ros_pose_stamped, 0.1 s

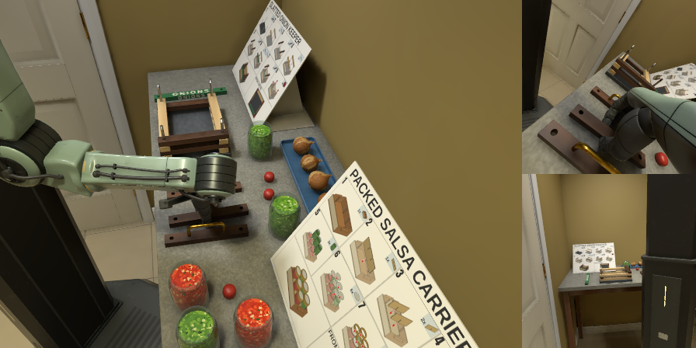R 321 195 22, 0 0 -100, -64 77 0, 20, tips 20 37 148, 31 76 150, 9 76 149, -13 49 71. Base. Camera 674 -303 711, -28 68 -68, 91 40 2
pose: {position: {x: 0.3209, y: 0.1954, z: 0.0222}, orientation: {x: -0.337, y: 0.941, z: 0.001, w: 0.001}}
gripper: {position: 0.0198}
thumb: {thumb_x: 0.0195, thumb_y: 0.0372, thumb_z: 0.1483}
index: {index_x: 0.0310, index_y: 0.0763, index_z: 0.1496}
middle: {middle_x: 0.0086, middle_y: 0.0758, middle_z: 0.1494}
ring: {ring_x: -0.0135, ring_y: 0.0494, ring_z: 0.0713}
base: {forward: 0.0000, left: 0.0000, turn_left: 0.000}

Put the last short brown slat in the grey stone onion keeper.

pose: {position: {x: 0.3145, y: 0.1996, z: 0.0422}, orientation: {x: -0.337, y: 0.941, z: 0.001, w: 0.001}}
gripper: {position: 0.0046}
thumb: {thumb_x: 0.0221, thumb_y: 0.0617, thumb_z: 0.1398}
index: {index_x: 0.0289, index_y: 0.0639, index_z: 0.1456}
middle: {middle_x: 0.0076, middle_y: 0.0628, middle_z: 0.1444}
ring: {ring_x: -0.0135, ring_y: 0.0504, ring_z: 0.0684}
base: {forward: 0.0003, left: 0.0000, turn_left: 0.000}
